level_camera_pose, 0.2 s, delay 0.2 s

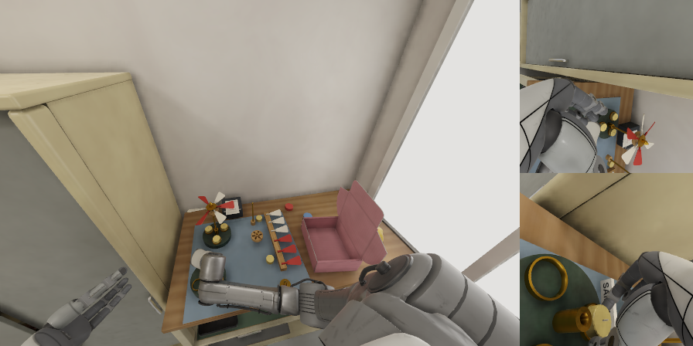R -229 766 413, 15 91 40, -92 -2 38, 22, tips 14 24 134, 17 76 136, 7 48 67, -11 47 60. L -320 414 193, 41 1 91, 50 -84 -22, 104, tips 9 10 133, 25 -112 135, 6 -113 135, -11 -113 131. Base. Camera 1626, 0 56 83, 100 0 0
R443692353515591540408498538022t500500500i500500500m500500500r500500500 L420604298541501591550416478104t500500500i500500500m500500500r500500500 B500500500

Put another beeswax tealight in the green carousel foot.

R452684355519589542410499543033t499493500i500509500m500499510r500497509 L420604298541501591550416479104
